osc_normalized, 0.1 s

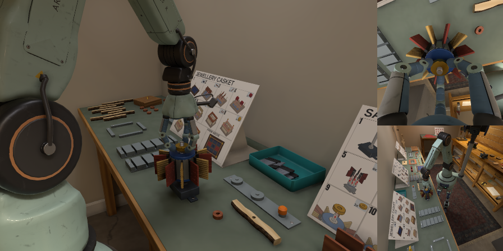R 341 -170 147, 0 0 -100, -97 23 0, 31, tips 0 -24 146, 20 11 146, -20 13 146. Base. Camera -334 -258 455, 93 9 -34, 9 -100 -3

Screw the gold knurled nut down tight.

[0.000, 0.000, 0.000, 0.000, 0.000, -0.020, 0.48, 0.000, -0.017, 0.001, 0.011, 0.010, 0.001, -0.011, 0.009, 0.001, 0.000, 0.000, 0.000]
